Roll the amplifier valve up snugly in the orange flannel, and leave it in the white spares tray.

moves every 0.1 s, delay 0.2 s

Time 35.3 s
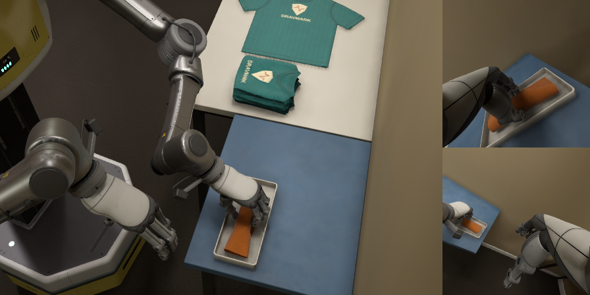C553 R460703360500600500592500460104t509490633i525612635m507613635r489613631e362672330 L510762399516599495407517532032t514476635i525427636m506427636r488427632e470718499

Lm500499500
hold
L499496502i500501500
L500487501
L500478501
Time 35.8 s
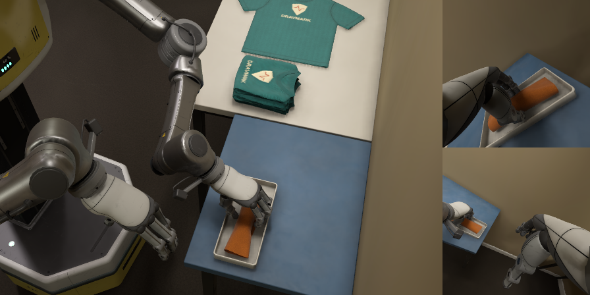C553 R460703361500600500592500460104t509490633i525612635m507613635r489613631e362672330 L510762399516599495407517532041t514477635i525420636m506421636r488420631e470718499

L500472501
L500468501t500501500i500499500m500499500r500499500e507485498
L500462501t499505500i500495500m500495500r500496500e509481497
L500456501t499508500i500492500m500492500r500492500e509479496
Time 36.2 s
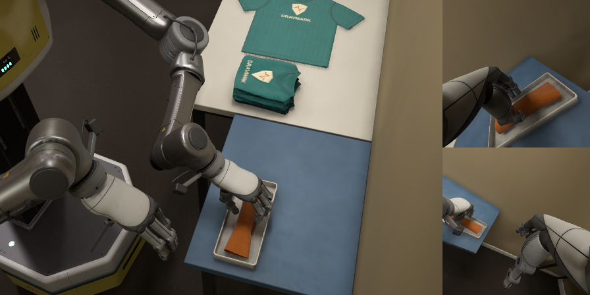C553 R460703360500600500592500460104t509490633i525612635m507613635r489613631e362672330 L511755399516598494407517532040t514478635i525421636m506421636r488420631e472716500

L500450501t499508500i500492500m500492500r500492500e509476494
L500449501e508475494
L500458501e506479494
L499471501e504485495
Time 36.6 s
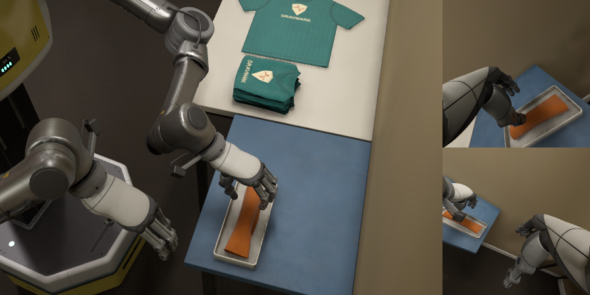C553 R460703360500600500592500460104t509490633i525612635m507613635r489613631e362672330 L511738399516598494407517532055t513485635i525414636m506413636r488413631e476708499

L499485501
hold
hold
hold
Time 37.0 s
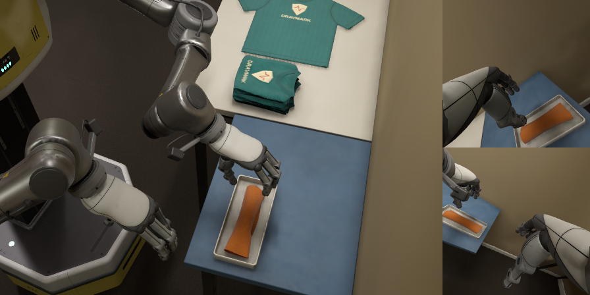C553 R460703360500600500592500460104t509490633i525612635m507613635r489613631e362672330 L511726399516599495407517532059t512487635i525412636m506411636r488411631e478701497

hold
hold
hold
hold
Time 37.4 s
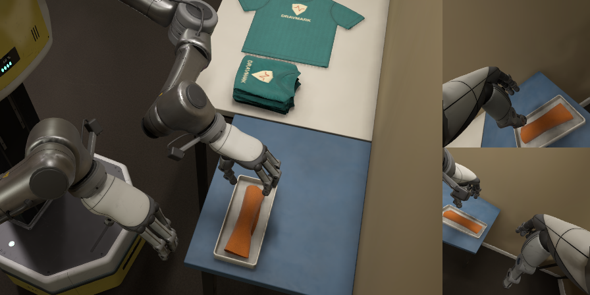C553 R460703361500600500592500460104t509490633i525612635m507613635r489613631e362672330 L511725399516599495407517532059t512487635i525412636m506411636r488411631e478701497

hold
hold
hold
hold
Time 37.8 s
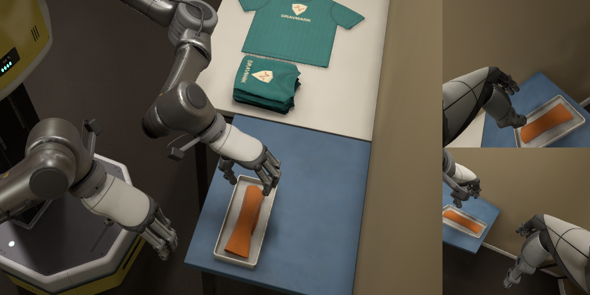C553 R460703360500600500592500460104t509490633i525612635m507613635r489613631e362672330 L511725399516599495407517532059t512487635i525412636m506411636r488411631e478701497

done
